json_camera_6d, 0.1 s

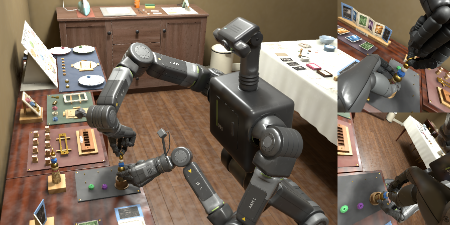R -170 136 1304, -4 87 48, 47 -41 78, 0, tips 15 39 123, 23 50 125, 6 52 125, -10 42 56, -22 42 51. L -162 208 1337, -72 17 68, 59 -37 72, 8, tips 15 -31 124, 15 -64 125, 6 -45 62, -10 -43 56, -22 -42 51. Base. Camera 1708, 4 -87 -48
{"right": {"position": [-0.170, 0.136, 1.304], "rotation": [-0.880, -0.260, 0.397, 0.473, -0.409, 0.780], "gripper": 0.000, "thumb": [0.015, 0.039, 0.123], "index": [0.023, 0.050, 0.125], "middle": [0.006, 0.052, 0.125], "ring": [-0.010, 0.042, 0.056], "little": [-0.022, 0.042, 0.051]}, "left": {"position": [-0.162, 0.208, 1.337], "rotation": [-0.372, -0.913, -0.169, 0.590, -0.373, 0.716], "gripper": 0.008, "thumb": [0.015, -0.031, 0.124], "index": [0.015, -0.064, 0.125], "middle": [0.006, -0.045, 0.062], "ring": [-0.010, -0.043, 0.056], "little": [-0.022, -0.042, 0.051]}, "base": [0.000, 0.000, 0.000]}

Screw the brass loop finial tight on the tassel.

{"right": {"position": [-0.169, 0.135, 1.306], "rotation": [-0.608, -0.405, 0.683, 0.793, -0.266, 0.548], "gripper": 0.000, "thumb": [0.017, 0.045, 0.122], "index": [0.022, 0.047, 0.124], "middle": [0.006, 0.049, 0.124], "ring": [-0.010, 0.043, 0.056], "little": [-0.022, 0.042, 0.051]}, "left": {"position": [-0.162, 0.208, 1.338], "rotation": [-0.372, -0.913, -0.170, 0.590, -0.374, 0.716], "gripper": 0.000, "thumb": [0.017, -0.052, 0.117], "index": [0.019, -0.043, 0.117], "middle": [0.006, -0.045, 0.062], "ring": [-0.010, -0.042, 0.056], "little": [-0.021, -0.041, 0.051]}, "base": [0.000, 0.000, 0.000]}
